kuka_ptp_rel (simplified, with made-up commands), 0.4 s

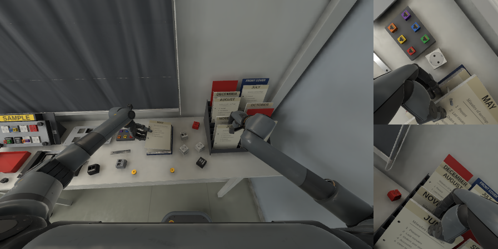R joints 4 56 -28 127 14 -62 52, 535 -236 214, 18 1 -98, 98 4 18, 5, tips 16 33 124, 24 55 125, 6 55 125, -13 57 121. L joints 30 45 -37 76 72 -74 111, 595 249 69, 4 -83 -56, 2 -56 83, 27, tips 15 -18 125, 25 -62 125, 6 -62 125, -14 -62 121. Torso joints 722. Base. Head 0 50. Camera 125 -1 722, 64 0 -77, 0 -100 0

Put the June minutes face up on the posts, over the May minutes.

R: PTP_REL {A1 2.17, A2 0.55, A3 0.60, A4 0.58, A5 3.28, A6 -2.58, A7 -0.73}
R: GRIP(0.0)
R: SET_thumb({thumb_x 4.2, thumb_y 33.9, thumb_z -16.0})
R: SET_index({index_x -1.4, index_y -14.9, index_z -8.1})
R: SET_middle({middle_x 0.0, middle_y -5.7, middle_z -4.9})
R: SET_ring({ring_x 0.1, ring_y -4.3, ring_z -1.0})
L: PTP_REL {A1 0.73, A2 0.24, A3 -1.83, A4 -0.74, A5 -3.13, A6 -0.63, A7 1.34}
L: GRIP(18.4)
L: SET_thumb({thumb_x 2.0, thumb_y -10.3, thumb_z -2.3})
SET_base({forward 0.0, left 0.0, turn_left -0.06})
